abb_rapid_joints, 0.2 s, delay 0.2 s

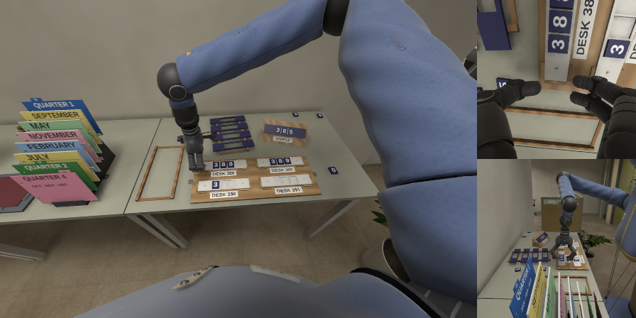R joints 109 3 -107 112 -69 9 13, 580 174 62, 4 1 -100, -99 -10 -4, 47, tips 0 -36 159, 15 34 160, -15 34 161. Torso joints 575. Base. Head 1 50. Camera 134 -1 606, 64 1 -76, 1 -100 0
MoveAbsJ [108.6,2.9,-107.3,112.1,-68.6,8.7,12.7], vmax, fine, tool0;
g_MoveTo 47.0;
Set_thumb [0.0,-35.8,158.7];
Set_index [15.2,33.8,160.3];
Set_middle [-15.2,33.7,160.5];
Set_torso [574.6];
Set_base [0.0,0.0,0.0];
Set_head [0.6,49.6];

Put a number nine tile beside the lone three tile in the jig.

MoveAbsJ [107.8,-2.8,-109.0,96.1,-68.4,13.6,1.9], vmax, fine, tool0;
g_MoveTo 46.7;
Set_thumb [0.0,-35.2,158.7];
Set_index [15.2,33.9,160.2];
Set_middle [-15.2,33.8,160.4];
Set_torso [573.7];
